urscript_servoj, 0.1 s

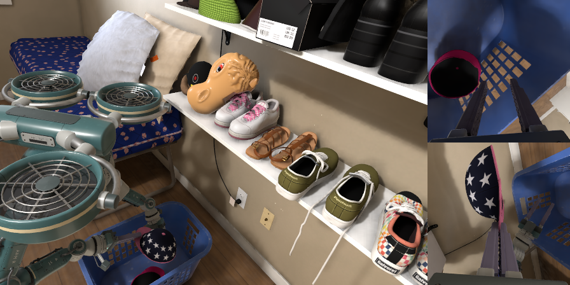R joints -19 39 -54 120 -61 -18 1, 230 -1 489, 69 65 -32, -45 3 -89, 1. L joints 2 -7 24 51 -137 40 38, 308 137 248, 48 -38 -79, 88 18 45, 40. Torso joints 207. Camera 498 -675 1421, -3 84 -55, 99 11 12
servoj([-0.3264, 0.6849, -0.9368, 2.1027, -1.0572, -0.3208, 0.0107]) # right
rq_move(251) # right
servoj([0.0332, -0.1253, 0.4273, 0.8906, -2.3851, 0.7003, 0.6595]) # left
rq_move(126) # left
set_torso([0.207])

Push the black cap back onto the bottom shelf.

servoj([-0.3380, 0.6724, -0.9230, 2.0810, -1.1028, -0.3016, 0.0458]) # right
rq_move(255) # right
servoj([0.0519, -0.1166, 0.4308, 0.8412, -2.3596, 0.6806, 0.6265]) # left
set_torso([0.232])
